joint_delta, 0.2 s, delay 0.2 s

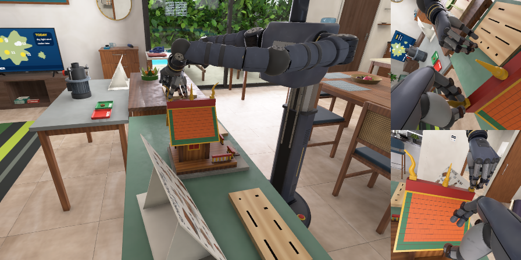R joints 65 72 -79 103 135 -36 -43, 505 -218 289, -3 50 -87, 67 65 35, 38, tips 15 20 124, 24 73 126, 6 73 125, -10 40 66, -22 39 60. L joints 86 -1 -76 43 109 -70 -77, 637 -107 341, 24 -11 -96, 35 94 -2, 6, tips 15 -34 124, 23 -53 125, 6 -57 125, -10 -43 55, -22 -42 51. Torso joints 763. Base. Camera 1028 725 632, -47 -76 -44, -85 52 1

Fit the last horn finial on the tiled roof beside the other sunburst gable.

R500500500500500500501499t500499500i500499500r500500500l500500500 L499500500500500500500522t500509500i501482500m500490500r500502504l500501503 B500500500
